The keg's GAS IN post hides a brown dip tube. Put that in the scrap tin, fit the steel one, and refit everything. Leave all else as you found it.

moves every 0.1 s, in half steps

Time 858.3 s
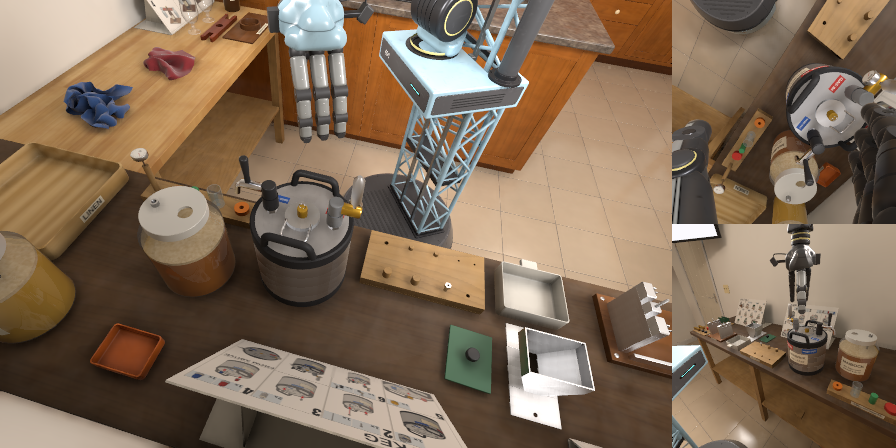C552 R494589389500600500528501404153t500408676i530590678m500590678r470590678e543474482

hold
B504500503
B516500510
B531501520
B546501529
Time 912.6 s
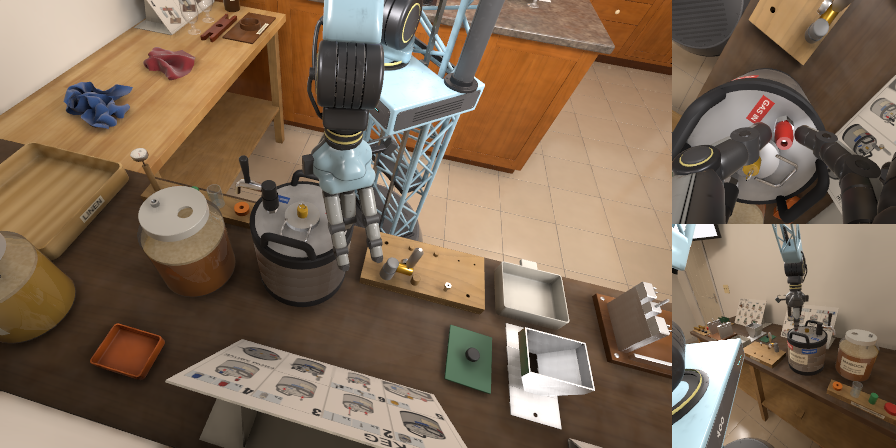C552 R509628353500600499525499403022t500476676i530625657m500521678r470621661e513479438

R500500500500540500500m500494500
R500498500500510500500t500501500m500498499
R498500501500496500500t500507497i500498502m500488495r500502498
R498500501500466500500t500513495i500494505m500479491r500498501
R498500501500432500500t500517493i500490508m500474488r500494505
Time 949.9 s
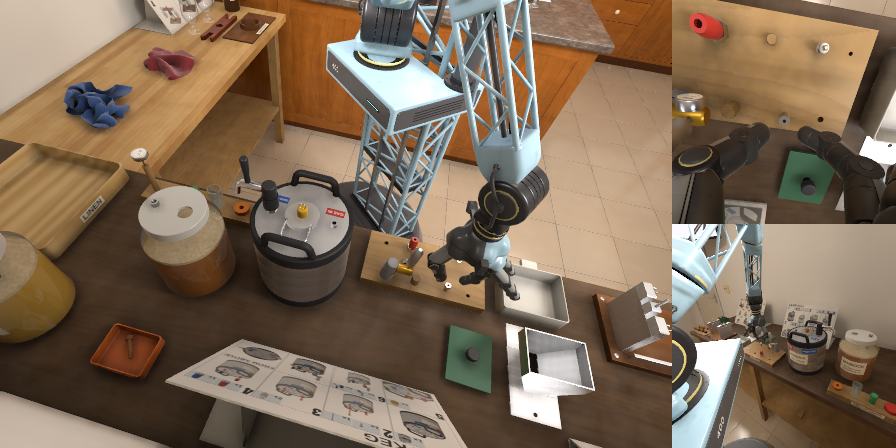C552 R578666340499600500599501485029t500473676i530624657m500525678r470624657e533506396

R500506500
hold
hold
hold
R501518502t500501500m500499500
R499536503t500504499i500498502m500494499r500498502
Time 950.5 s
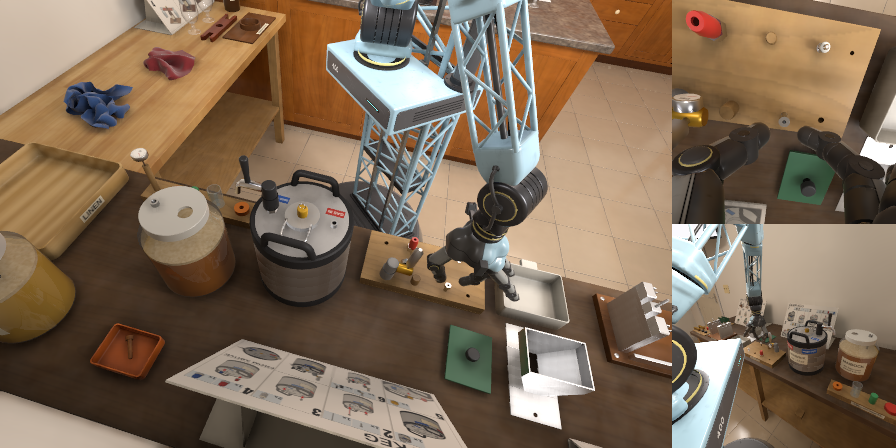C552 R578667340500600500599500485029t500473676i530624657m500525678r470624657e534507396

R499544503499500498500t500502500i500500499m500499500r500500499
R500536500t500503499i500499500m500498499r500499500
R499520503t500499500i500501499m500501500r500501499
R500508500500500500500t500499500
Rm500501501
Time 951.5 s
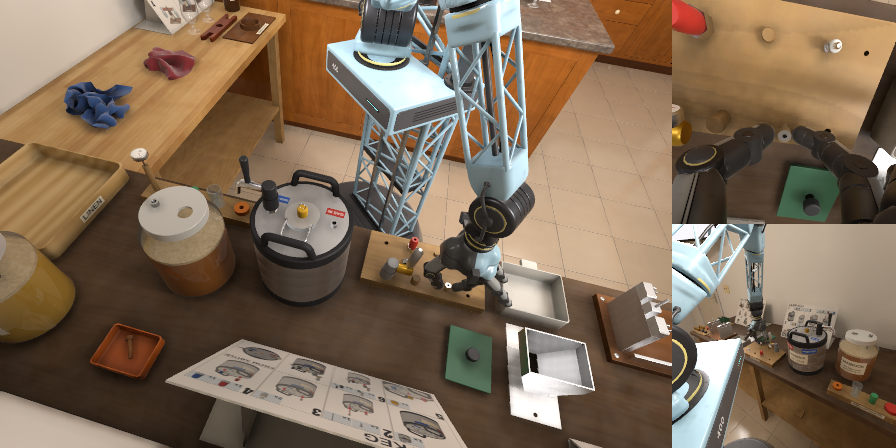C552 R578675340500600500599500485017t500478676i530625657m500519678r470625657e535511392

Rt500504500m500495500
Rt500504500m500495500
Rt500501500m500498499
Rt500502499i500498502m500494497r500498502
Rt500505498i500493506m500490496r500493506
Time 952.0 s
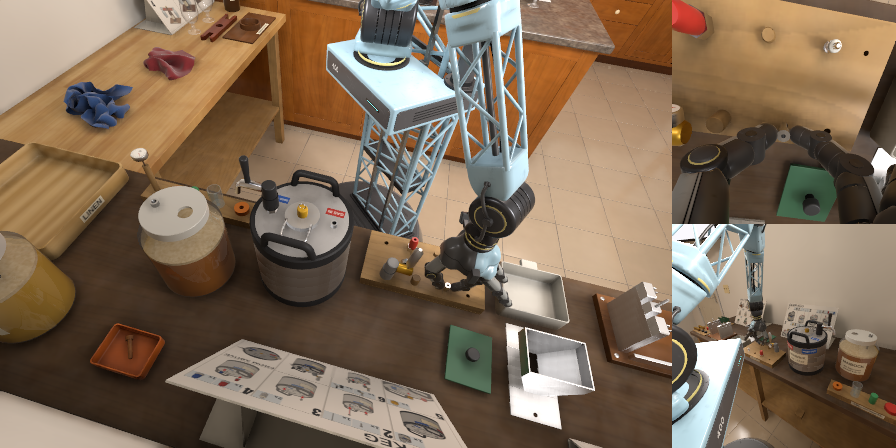C552 R578675340500600500599500485012t500481676i530624657m500516678r470624657e535511392

Rt500507497m500489495
Ri500492506m500490496r500492506
Rt500507497i500492506m500489496r500492506
Ri500492506r500492506
Ri500492505r500492505
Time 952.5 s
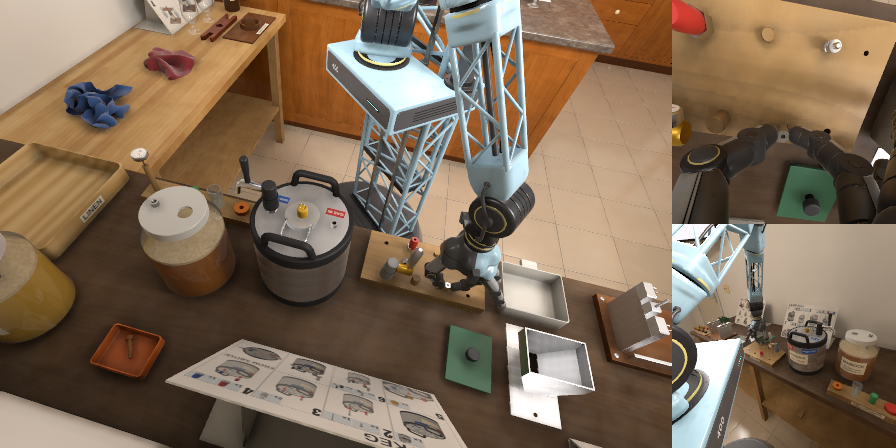C552 R578675340500600500599500485010t500482675i530613666m500514678r470613667e535511392

Ri500492505r500492505
R501490502i500492505r500492505
R501474502i500492505r500492505
R498454501i500492504r500492504
R498440501
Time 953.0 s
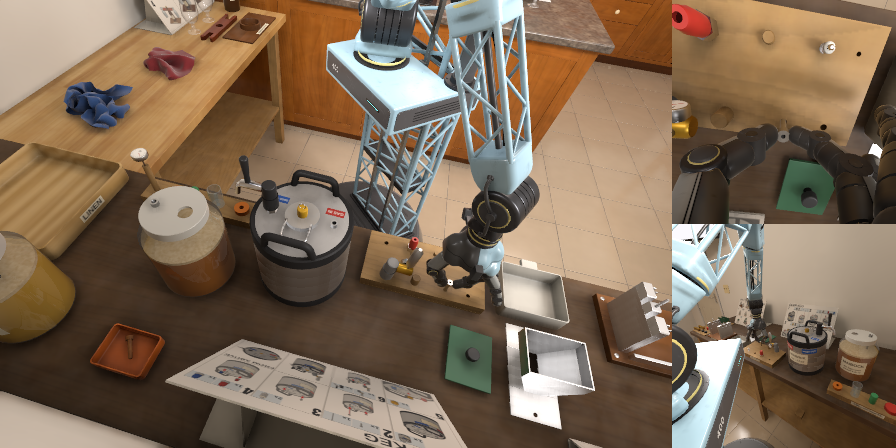C552 R578670340500600500599500485010t500482675i530601674m500514678r470601674e534508394

R498428501500496500500
R498418501500490500500i500496501r500496501
R492406501500486500500
R486396502502482499500
R478392505502478499500
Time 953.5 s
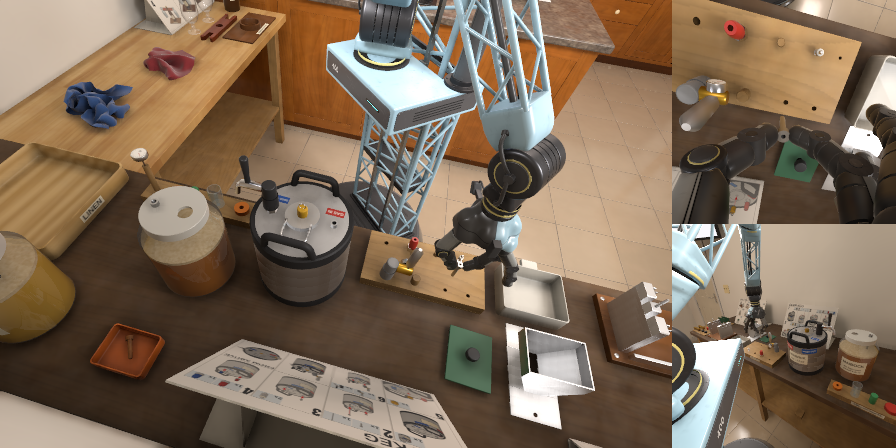C552 R577649341500600499600500494010t500482675i530594676m500514678r470594676e528497406

R468390506502474499500
R456396509503472501500
R443402510503470501500
R429416512500470500500
R413430515500468500500
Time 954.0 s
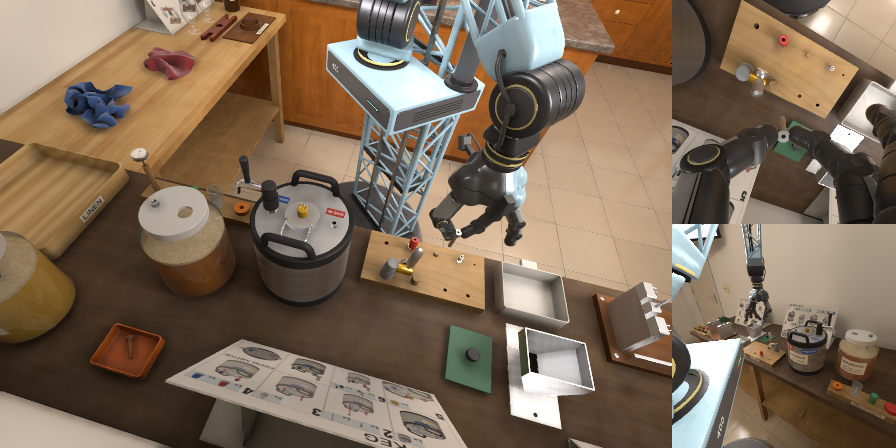C552 R565623343500600499598500518010t500482675i530594676m500514678r470594676e518486424

R399448519502468499500
R392468518502468499500
R387484517503470501500
R386494520501472502500
R388498519501474502500
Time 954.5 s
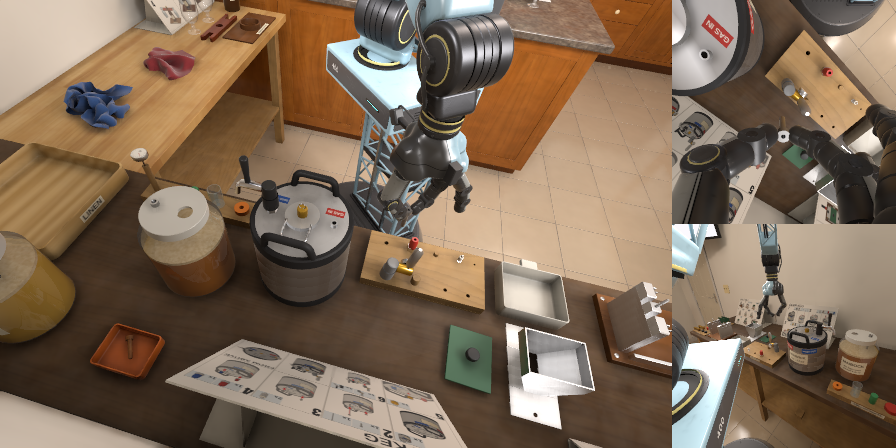C552 R541616347501600500591499542010t500482675i530594676m500514678r470594676e505482437

R393500519500476500500
R400500516500478500500
R411502516500482500500
R423504514501488502500
R436508513501492502500
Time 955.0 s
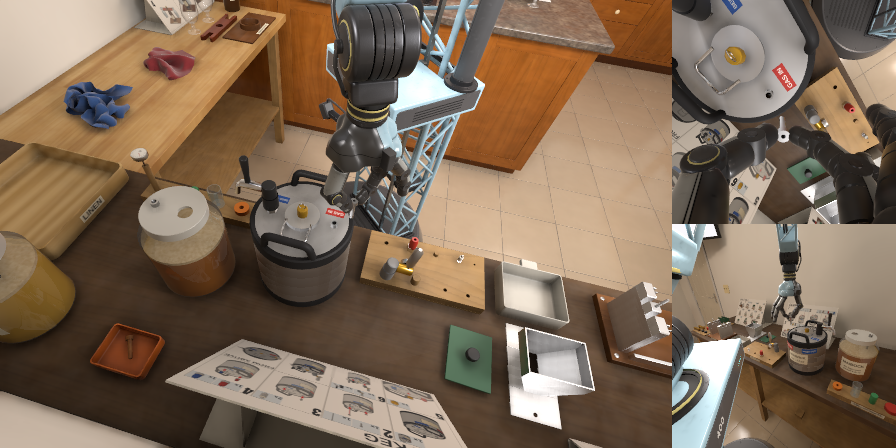C552 R516616351501600500581499559010t500482675i530594676m500514678r470594676e495482445

R456514509501494502500
R476524504
R492524501
hold
hold
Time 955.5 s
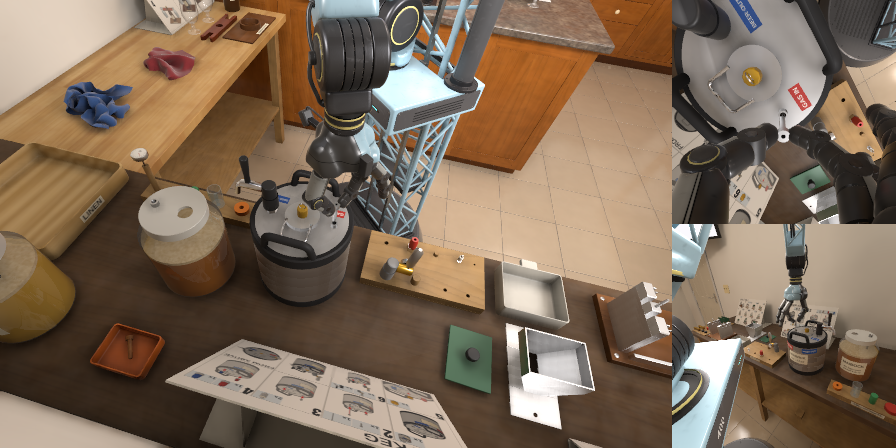C552 R508620353500600501579499561010t500482675i530594676m500514678r470594676e492484445

hold
hold
R501504502498500501500
R502508504
R499514503
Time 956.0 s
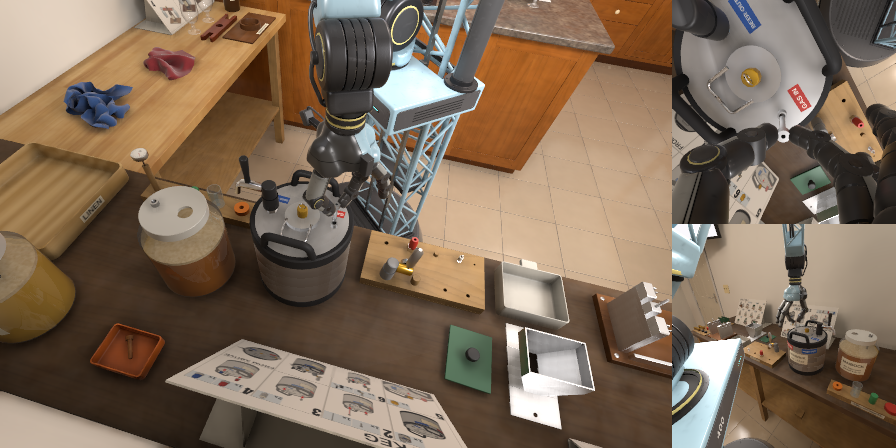C552 R509621353500600500579500561010t500482675i530594676m500514678r470594676e492484445

R500518500
R500514500
hold
hold
R498518501
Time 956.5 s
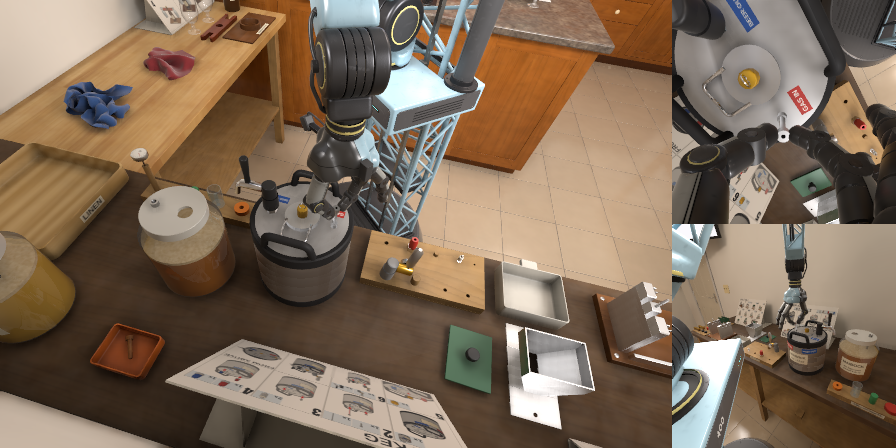C552 R509623353500600500579500561010t500482675i530594676m500514678r470594676e491484444

R497538499
R497546497
R498538496t500505499m500492497
R498522501t500502499m500497499
R498508501498498501500t500499500m500501500
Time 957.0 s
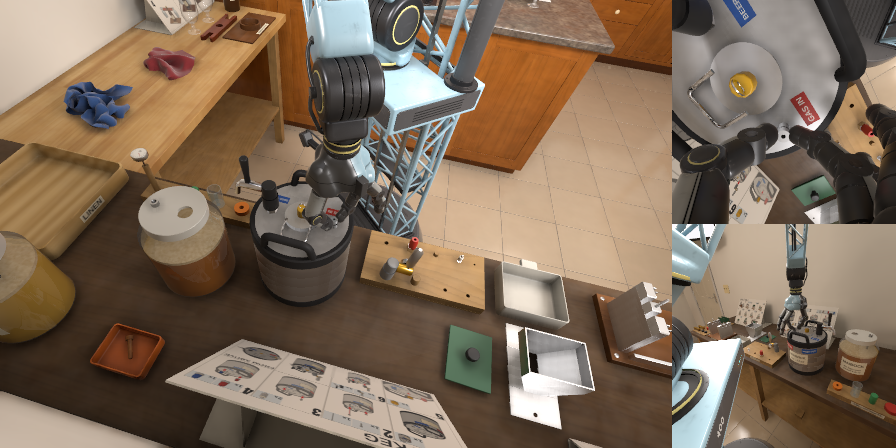C552 R508632353500600500579500561010t500482675i530594676m500515678r470594676e489488439

hold
Rt500499500
Rt500499500m500500499
Rt500496500i500502499m500503500r500502499
Rt500493500i500511495m500508500r500511495
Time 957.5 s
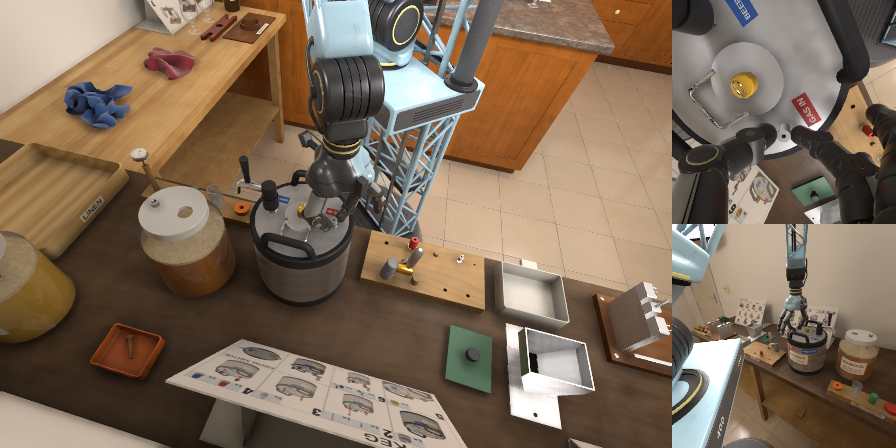C552 R508632353500600499578501562015t500480675i530594676m500517678r470594676e489488439

R500496500i500520489m500508500r500520489
R500482500m500505500
R504464500i500515490r500515490
R521458504i500512492r500512491
R542464505i500510493r500510493
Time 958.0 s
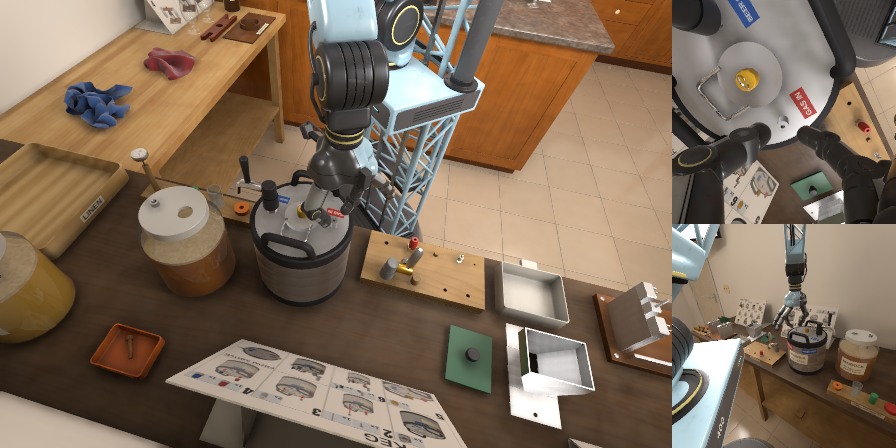C552 R509626353500600499578501562028t500474675i530618662m500524678r470618662e491485442

R569478508502502499500i500506495r500507495
R590490510
R608500511500502500500i500502498
R617504511500502500500i500505496r500501499
R622508513499504498500
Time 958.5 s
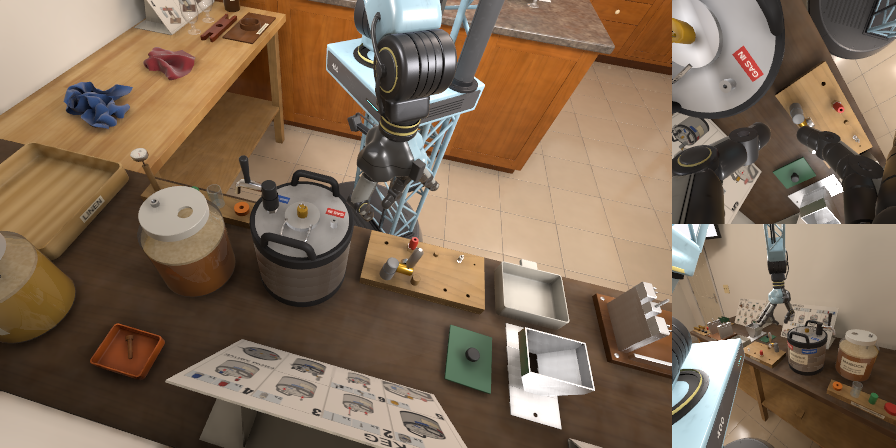C552 R532624355499600499580501561028t500474675i530622659m500524678r470623659e501482440

R619512512501504497500i500502498
R619518512
R618522513500502500500
R618530513500504500500
R613538513
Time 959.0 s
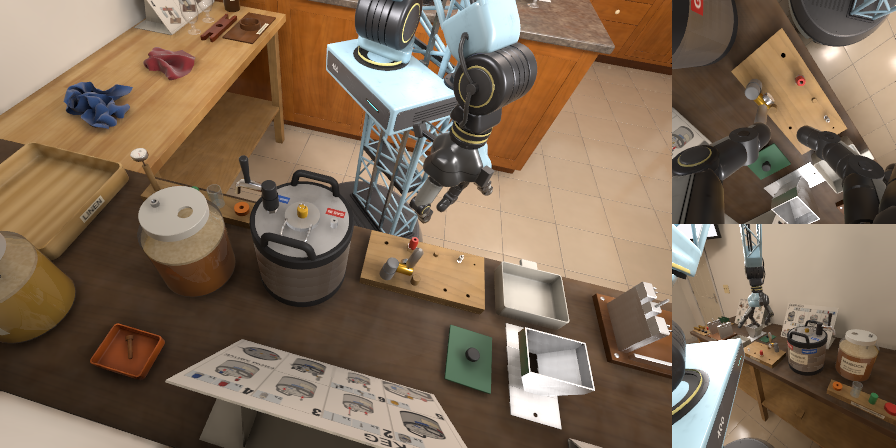C552 R562629358499600500582501558028t500474675i530625657m500524678r470623658e514483430

R610550510499502498500
R601560510499502498500
R591572512499504498500
R574580509
R553586507499502498500
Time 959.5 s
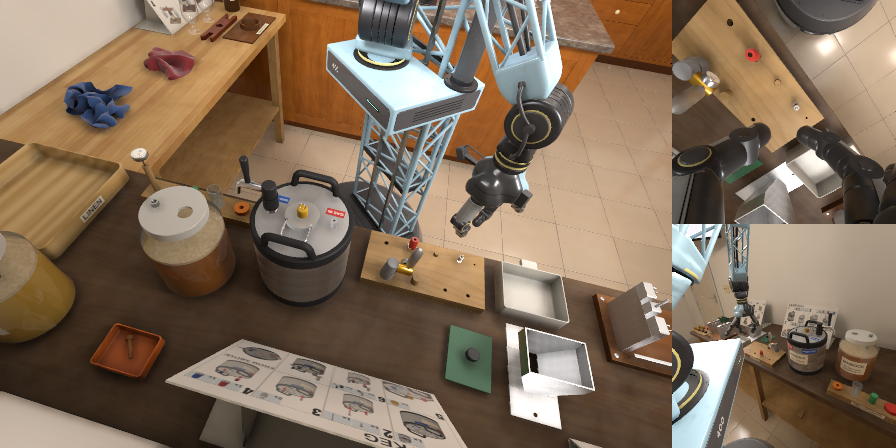C552 R586645361500600500583501556028t500474675i530625657m500524678r470623658e527491413

R535582504
R519574503
R510562502
R503550503
R499536503
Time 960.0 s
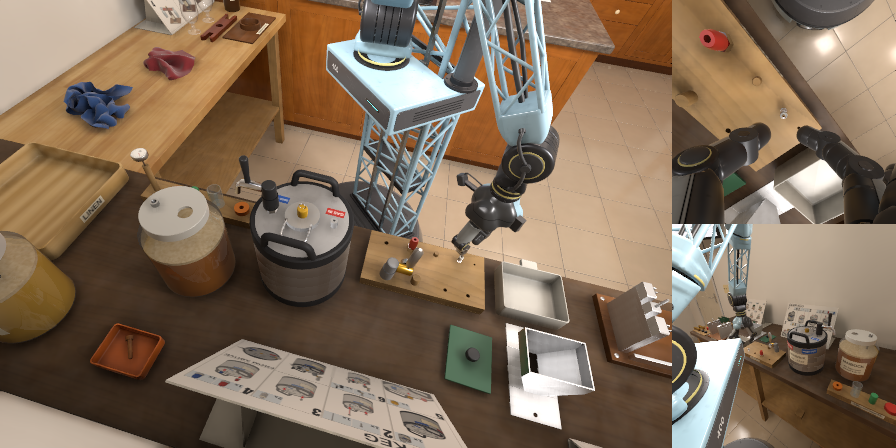C552 R591663361500600500583500555028t500474675i530625657m500524678r470623658e535501401

R498520501
hold
R500500500500502500500
hold
hold
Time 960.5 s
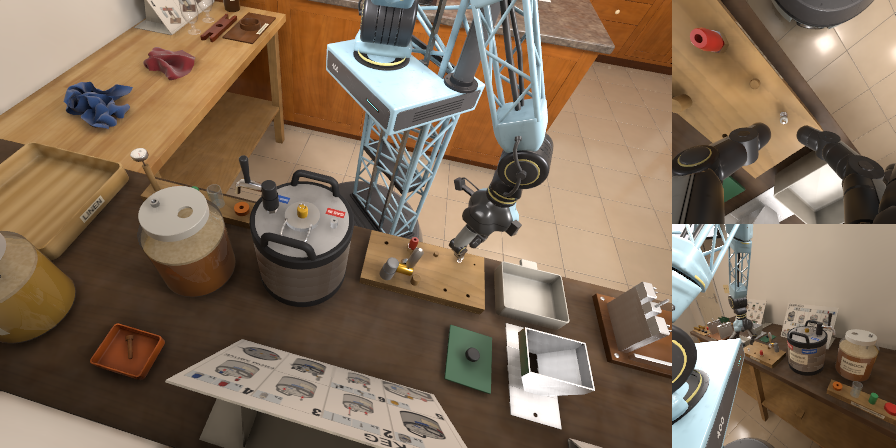C552 R591666361500600500584500555028t500474675i530625657m500524678r470623658e536502400

R500514500t500502500m500498500r500501499
R498528501i500499501m500496499
R498540501t500500501i500500499m500499500
R498538501i500500499m500499500
R499534503t500503499i500498502m500495499r500500499
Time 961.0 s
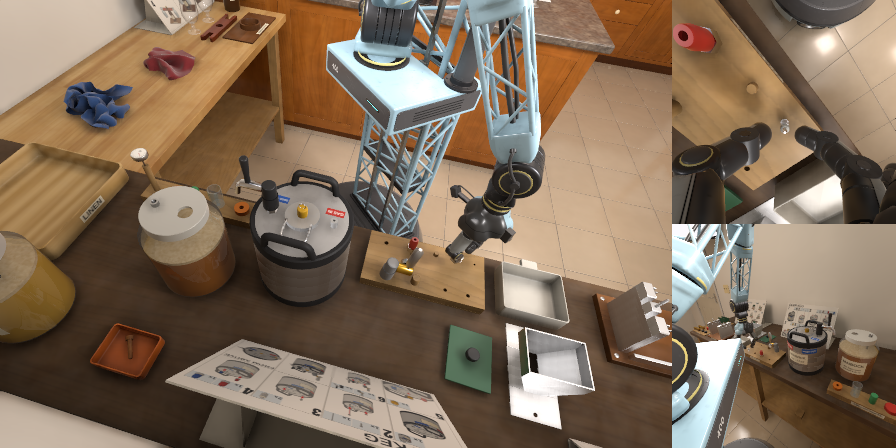C552 R591671361500600500584500555025t500474676i530624658m500522678r470623659e538506396

R501526502t500501500i500501500m500499500r500502498
R500516500m500501501r500504496
R500504500m500503501r500503497
Rr500505496
Rt500501500m500498500r500504497
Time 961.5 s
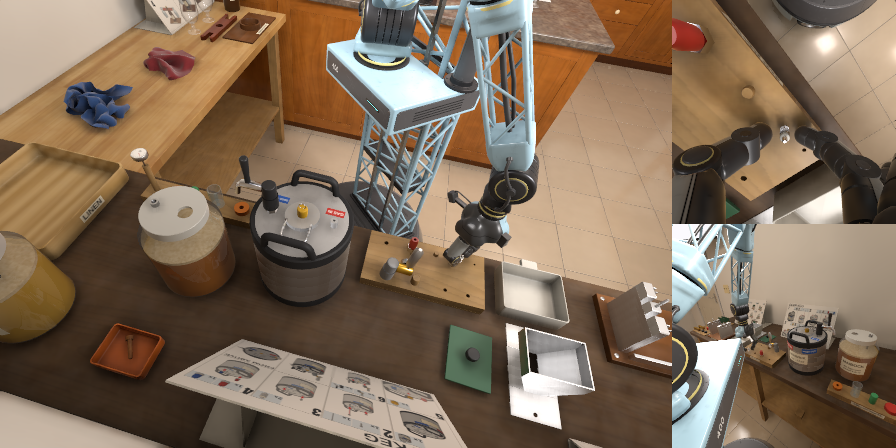C552 R591676361500600500584500555024t500475676i530625657m500522678r470620661e540508394

Rt500505500m500495500
hold
Rt500505500m500495500
Rt500505500m500495500
Rt500505500m500495500
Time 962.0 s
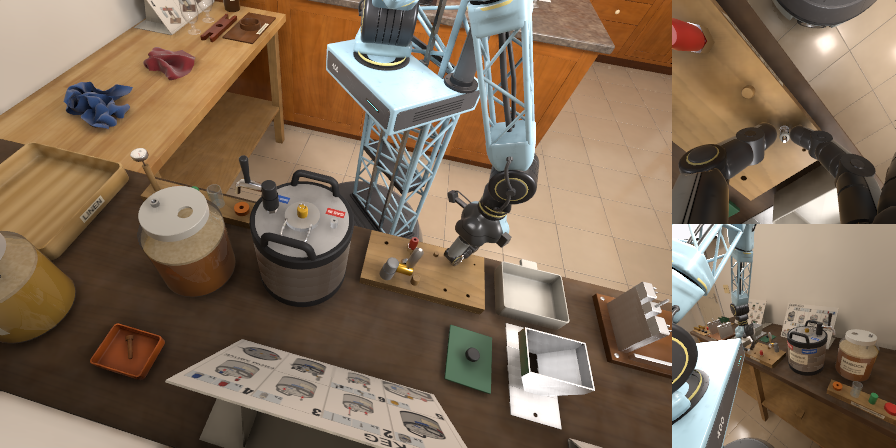C552 R591676361500600500584500555012t500481676i530625657m500516678r470624657e540508394

Rt500505500m500495500
Rt500501500m500499500
Rt500502499i500499501m500494498r500499501
Rt500504497i500496503m500490495r500494505
Rt500507497i500491507m500487494r500493506
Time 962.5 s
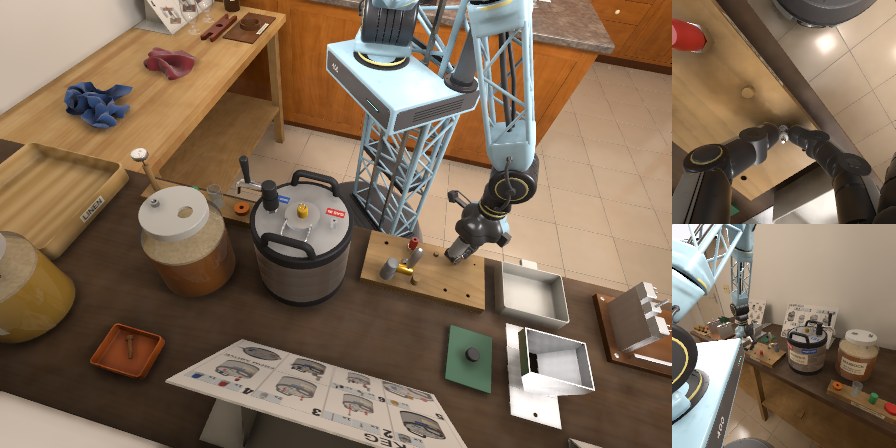C552 R591676361500600500584500555008t500483676i530624658m500514679r470624657e540508394

Ri500492506r500492506
Ri500492506r500492506
Ri500492506r500492506
Ri500492505r500492505
Ri500492505r500492505
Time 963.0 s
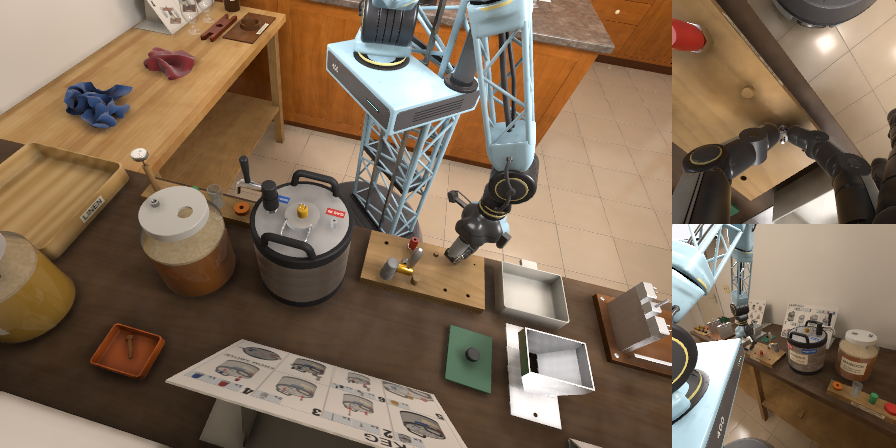C552 R591676361500600500584500555006t500483675i530610668m500513678r470611668e540508394

R500490500i500492505r500492505
R500474500i500492505r500492505
R500454500501502502500i500492505r500492505
R498442501501506502500
R496430500500512500500
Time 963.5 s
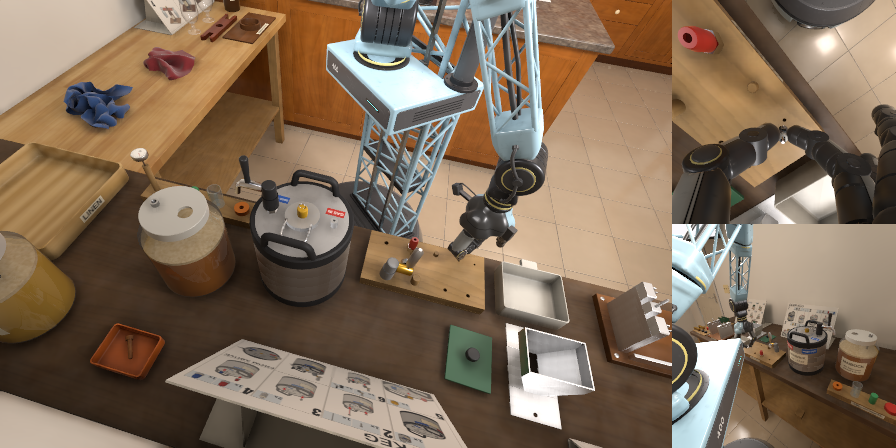C552 R591668361500600500585500553006t500483675i530599675m500513678r470599675e538504398

R492418501500518500500
R488406499502524499500
R481398497502530499500
R472396495502534499500
R464400498500538500500
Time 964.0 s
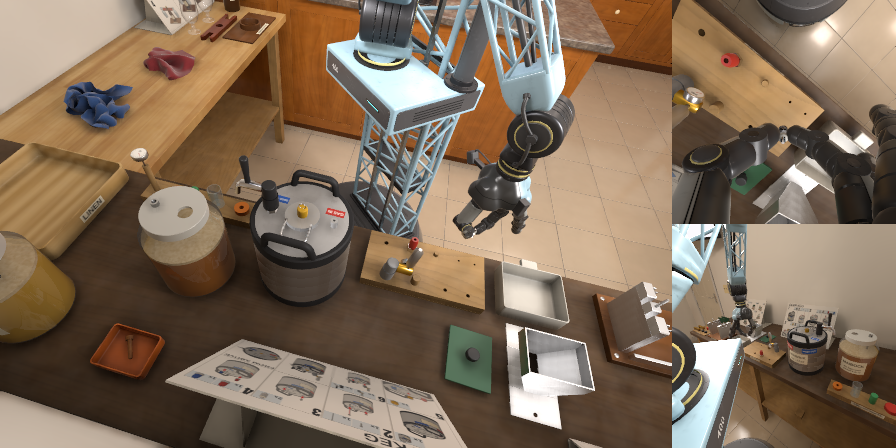C552 R588648361500600500593500536006t500483675i530598676m500513678r470598675e531490414

R456408495500538500500
R448418492503538501500
R439428492503538501500
R431438492502538499500
R424450492502538499500
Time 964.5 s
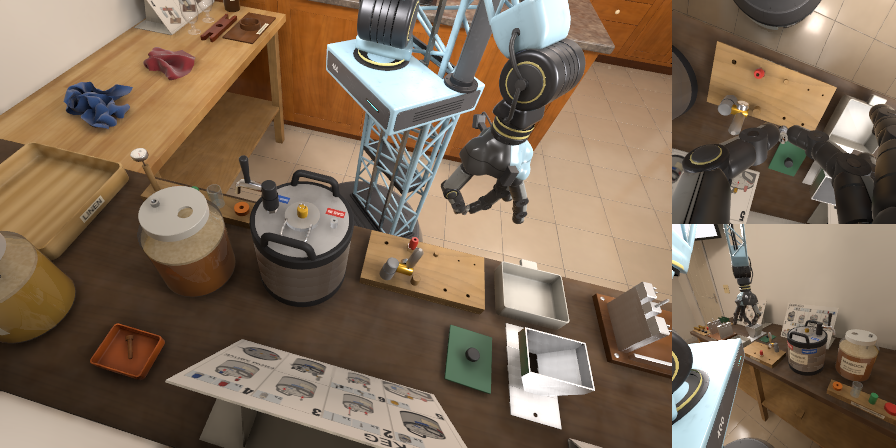C552 R576626360500600500600500505006t500483675i530598676m500513678r470598675e527479433

R418460493503538501500
R414472490501538502500
R412482489501538502500
R408488491500538500500
R404494490500536500500
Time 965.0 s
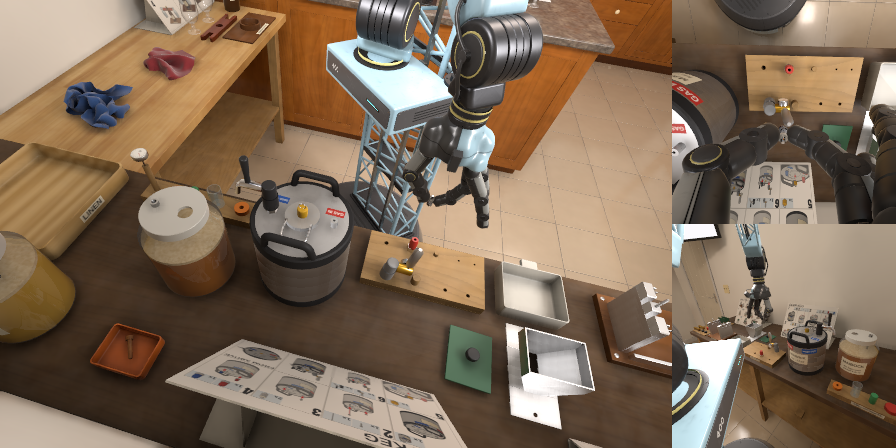C552 R553618357500600500595500468006t500483675i530598676m500513678r470598675e523476441

R401498489500536500500
R398500488501538502500
R396500487501536502500
R395500490501534502500
R400500492500530500500
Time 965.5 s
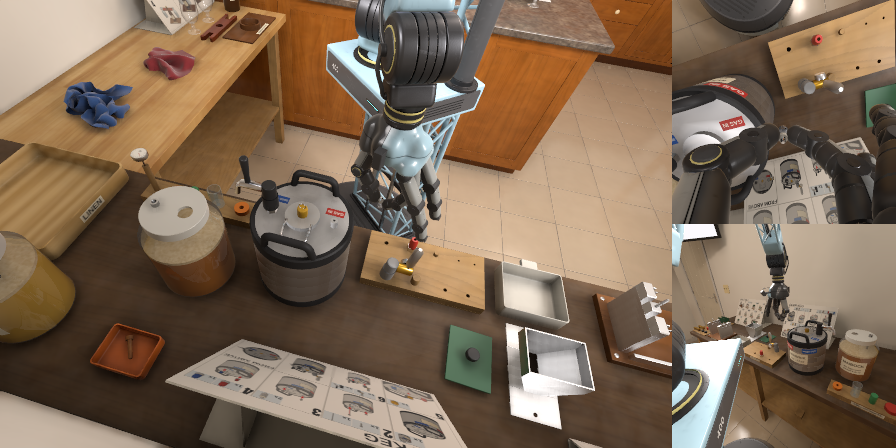C552 R530618355500600500582500443006t500483675i530598676m500513678r470598675e517476443

R409500492498524501500
R424504492498518501500
R437508495501514502500
R455516496501510502500
R477522497
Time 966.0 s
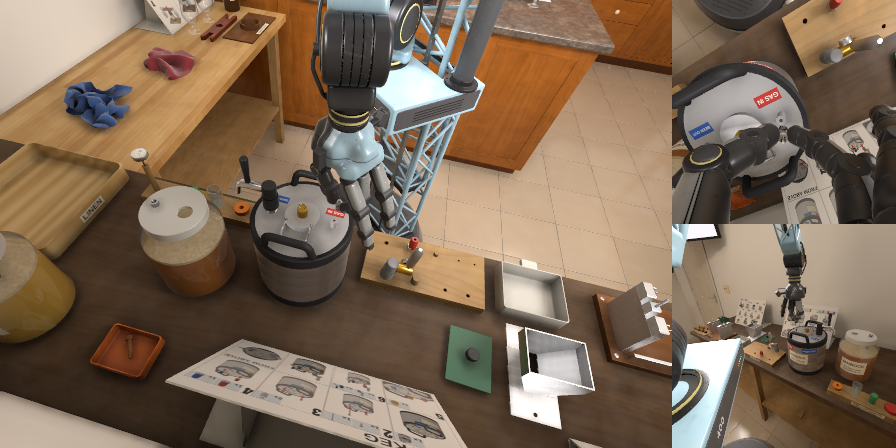C552 R509620353500600500570500428006t500483675i530598676m500513678r470598676e511478443

R494522501
hold
hold
hold
R502510499
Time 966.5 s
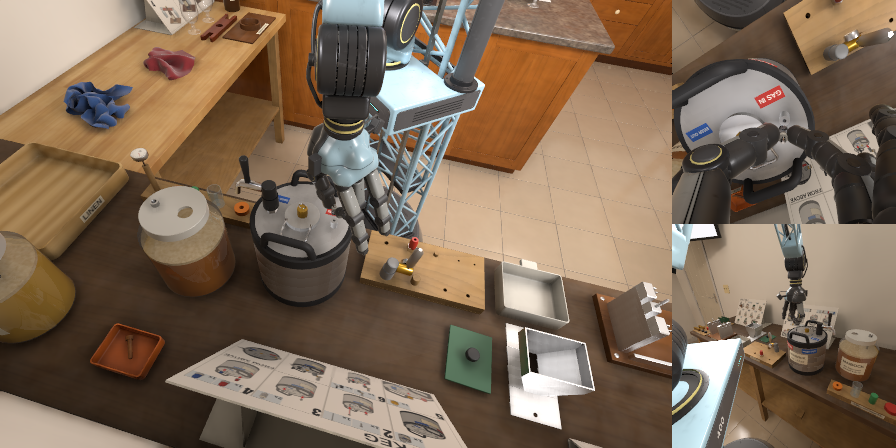C552 R508622353500600500570500428006t500483675i530598676m500513678r470598676e511478441

R502522499
R502526499
R502520499
hold
hold
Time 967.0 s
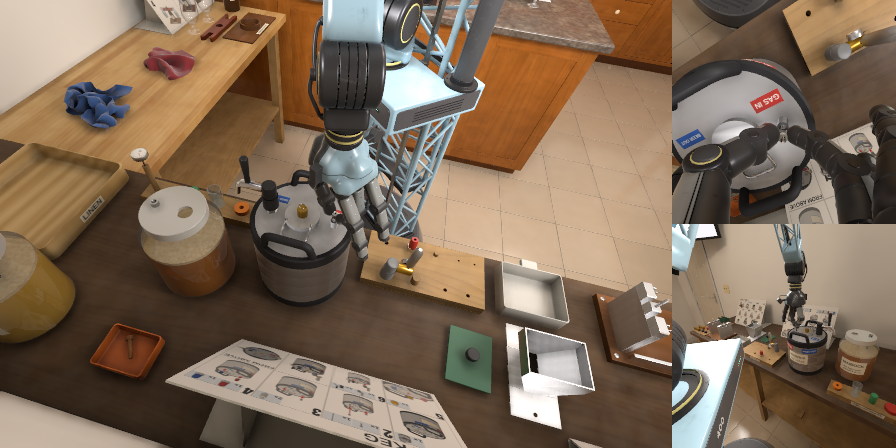C552 R508627353500600500570500428006t500483675i530598676m500513678r470598676e509480438

R498500501
hold
hold
hold
R501502502
R501504502t500505498i500500499m500492497
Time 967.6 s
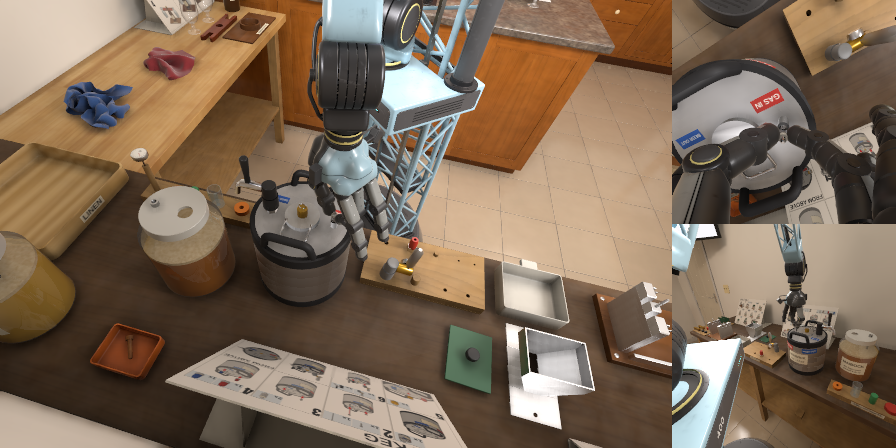C552 R508627353500600500570500428006t500483675i530598676m500513678r470598676e509480438

Rt500502499i500500499m500497499
Rt500499500i500501500m500501500
Ri500501500
Rt500499500
Rt500499500m500501500
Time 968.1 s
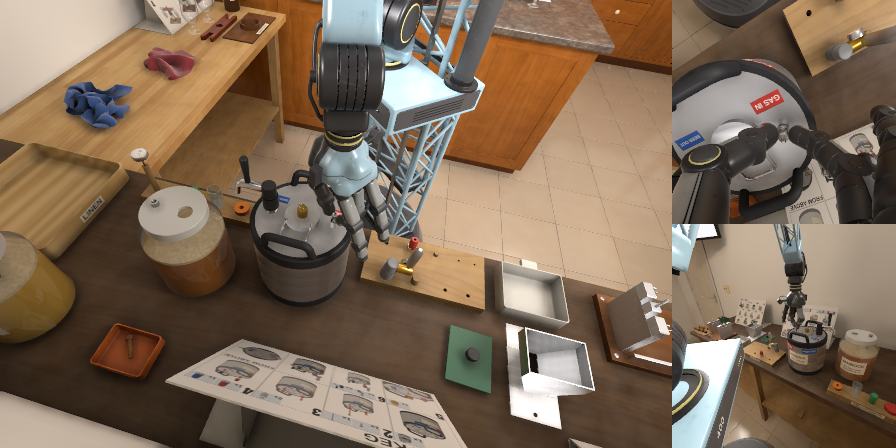C552 R508628353500600500570500428010t500482675i530598675m500515678r470598676e509480438

Rt500497500m500503500
Rt500492500i500509495m500509500r500509495
R500496500t500492500i500516490r500515491
R500482500t500495500i500520487r500519487
R500466500t500499500m500501500r500516488
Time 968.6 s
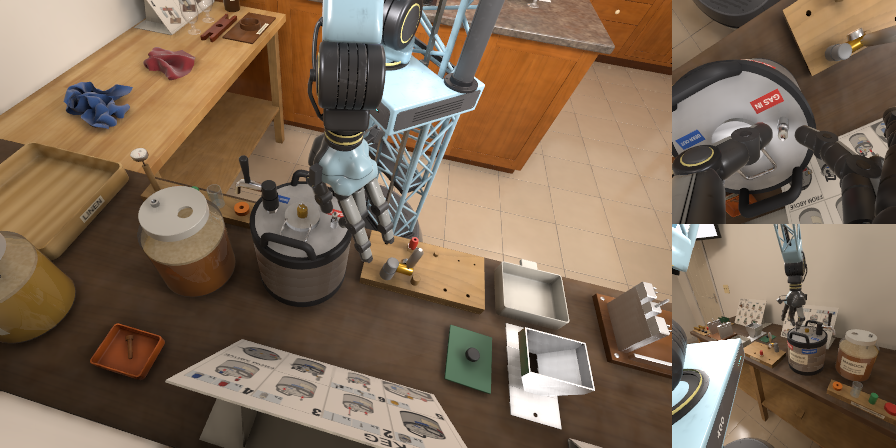C552 R508627353500600500570500428025t500475676i530612667m500523678r470611668e510480438

R506452504t500497500i500511491m500503500r500511491
R518448505500498500500t500496500i500507494m500504500r500508494
R545460513500494500500
R572480523500490500500r500503498
R594498530500484500500i500501499
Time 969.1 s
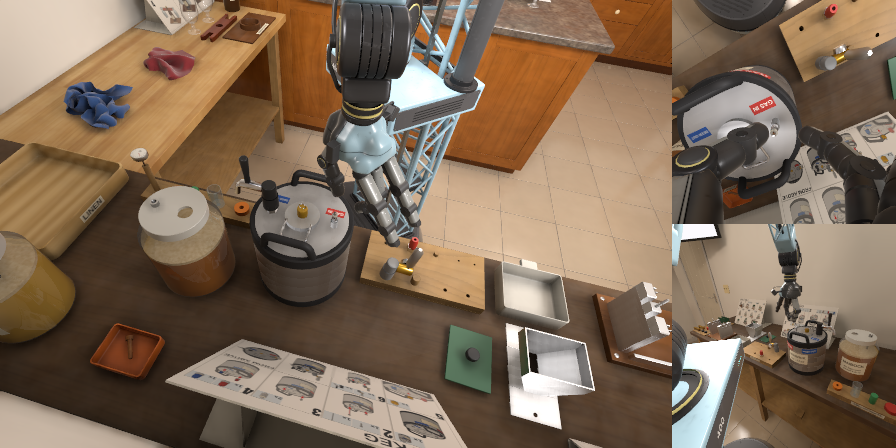C552 R514617354500600500572500430032t500471676i530624658m500527678r470624658e516475446

R604506532500480500500
R607516533502478499500
R605526534502476499500
R600542532499474498500r500502498
R595554532499472498500
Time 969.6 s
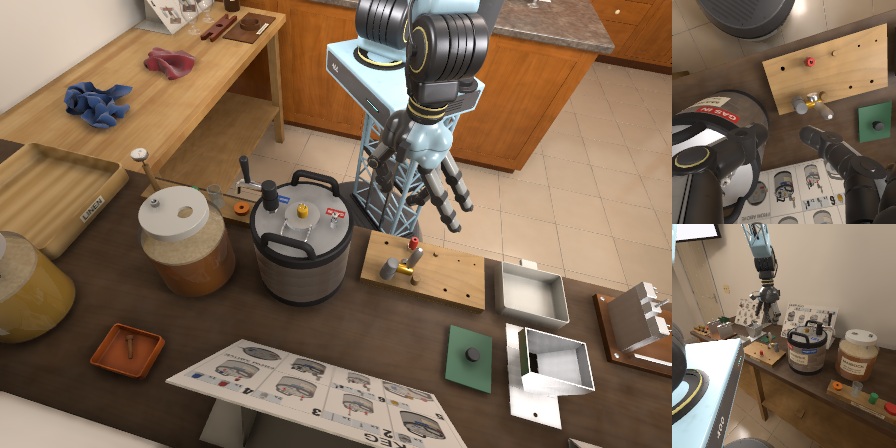C552 R542622363499600500584500446033t500471676i530625657m500527678r470623658e523474446

R582570527499472498500
R571584521500474500500
R554594518502476499500
R541596514499478498500
R525590511499482498500
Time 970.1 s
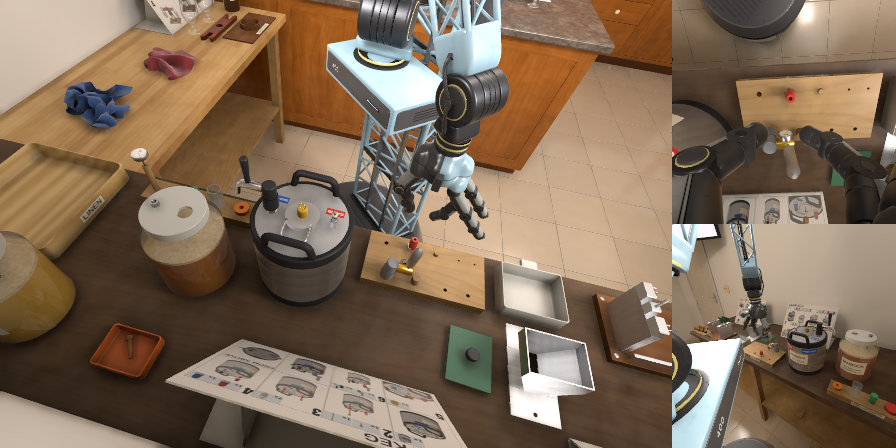C552 R558641368499600501593501464033t500471676i530625657m500527678r470623659e525481429

R516582506499486498500
R508568503500490500500
R503558501498494501500
R501544502
R501534502497498499500
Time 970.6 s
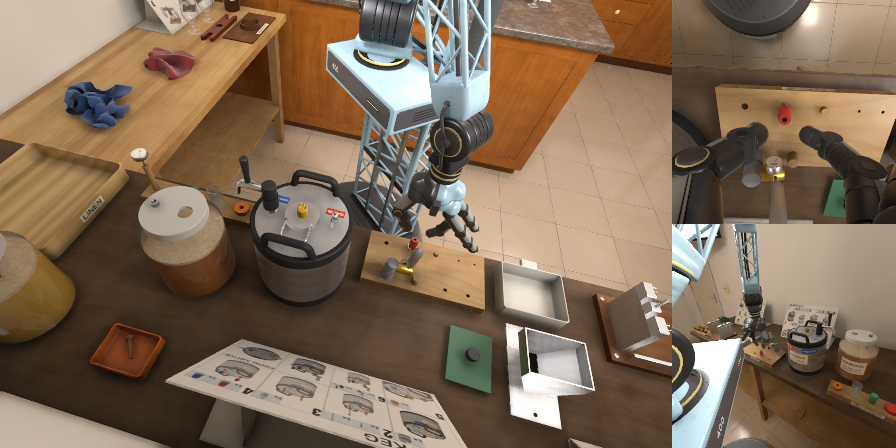C552 R561660369500600500597500474033t500471676i530625657m500527678r470623659e528490415

R498520501
hold
R500500500500500500500
R500498500
hold
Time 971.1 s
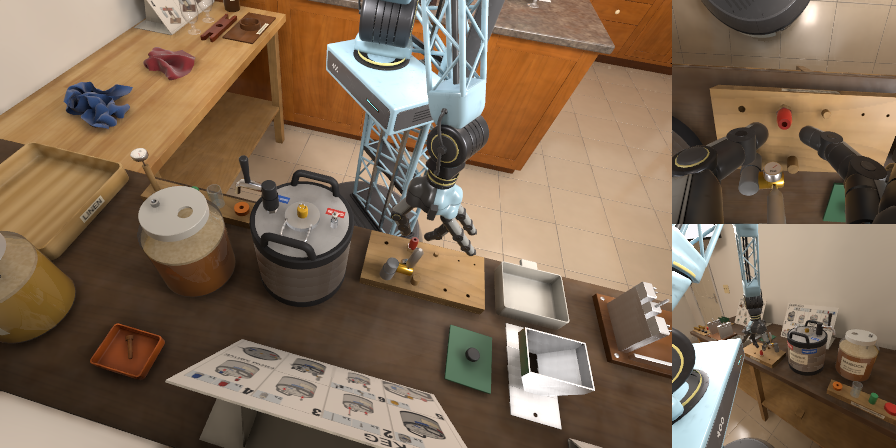C552 R561663369500600500597500474033t500471676i530625657m500527678r470623659e529491413

R501506502m500499500r500502498
R500520500t500504499i500498501m500493498r500501499
R502534499t500501500i500500499m500498500r500502498
R502540499t500502500i500501500m500496499r500502498
R503538501t500508498i500497503m500488496r500499500
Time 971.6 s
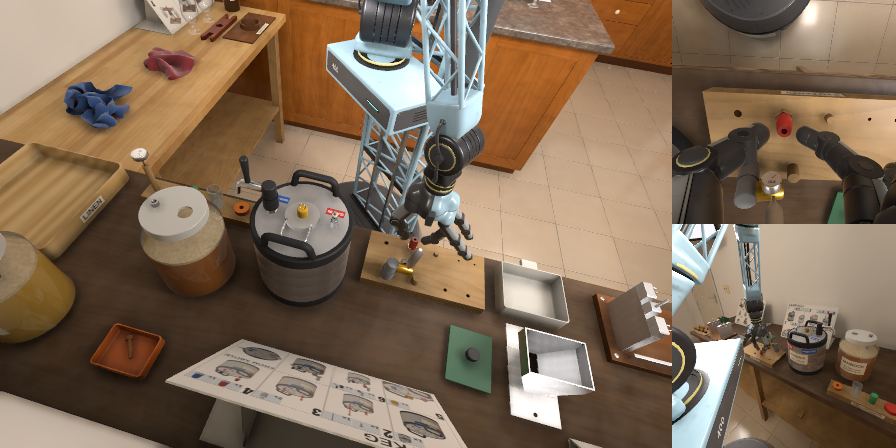C552 R561668369500600500597500474028t500472675i530624657m500524678r470622660e531495408

R500530500501500502500t500501501i500501500m500501501r500504496
R500520500t500499501
Rm500508502r500503497
R500502500r500503497
Rr500503497
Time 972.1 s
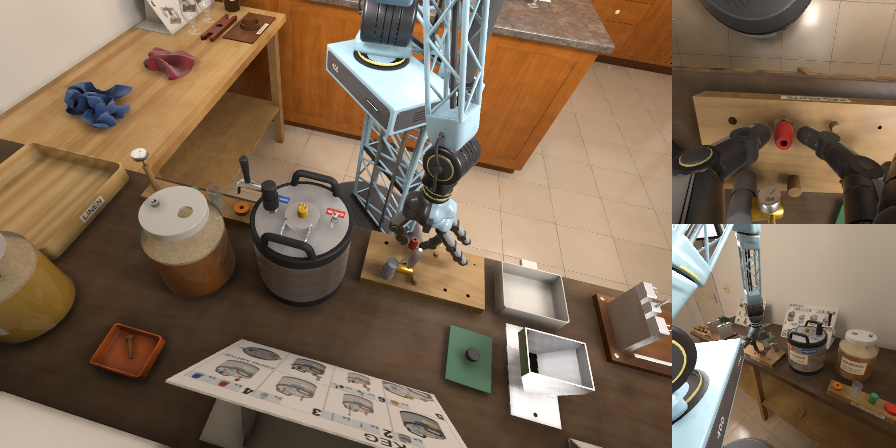C552 R561673369500600501597501474028t500473676i530625657m500524678r470620661e533498405

Rt500504500m500495500r500506495
Rt500505500m500496500
Rt500505500m500496500
Rt500505500m500495500
Rt500505500
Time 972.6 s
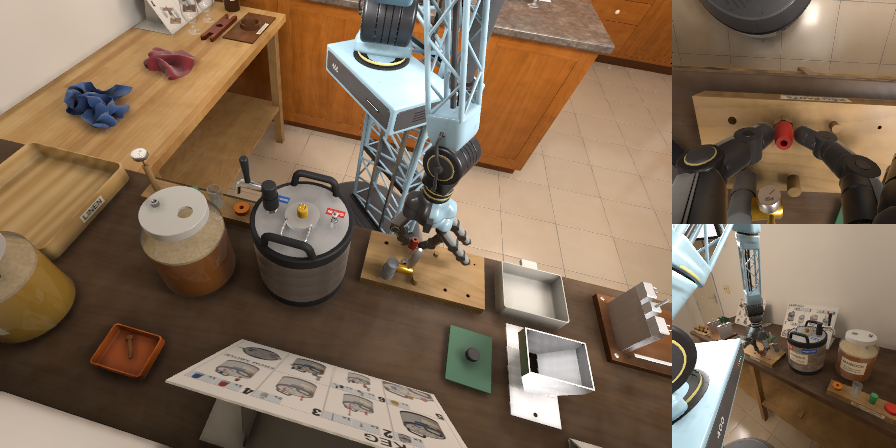C552 R561673369500600500597501474021t500477676i530625657m500521678r470624658e533498405

Rt500505500m500495500
Rt500504498m500495498
Rt500510496i500496503m500485494r500497503
Rt500515493i500492507m500476489r500493506
Rt500516493i500492506m500475488r500491508
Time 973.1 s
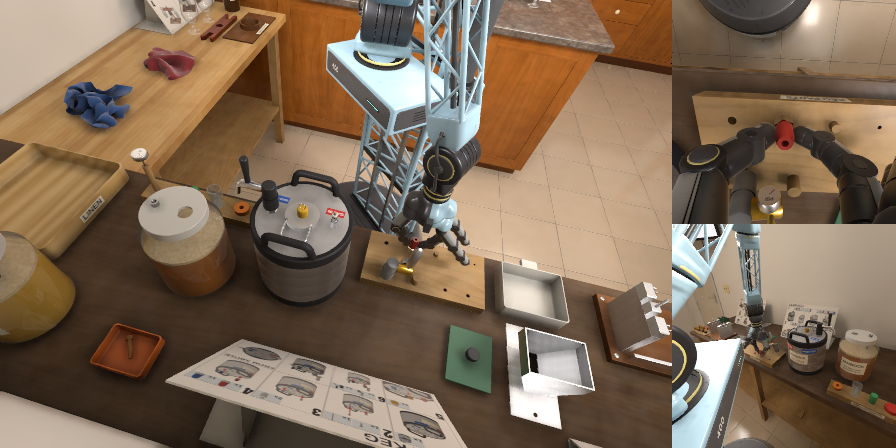C552 R561673369500600500597501474015t500481676i530621660m500518678r470622660e533498405

Rt500517493i500492506m500474488r500492506
Ri500492506r500492506
Ri500492505r500493505
Ri500492505
Ri500492505
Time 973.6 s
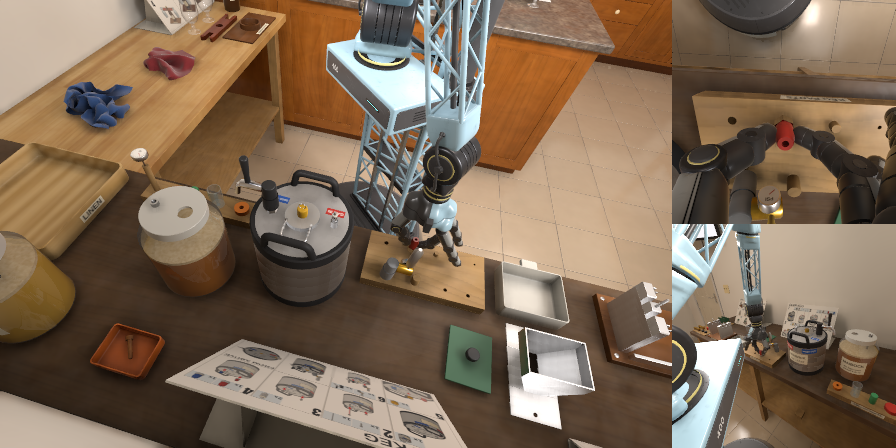C552 R561673369500600500597501474014t500481675i530608669m500518677r470607671e533498405

R498496501i500492505r500501499
R500482500i500492505
R500464500
R500446500500496500500
R499434503499490498500
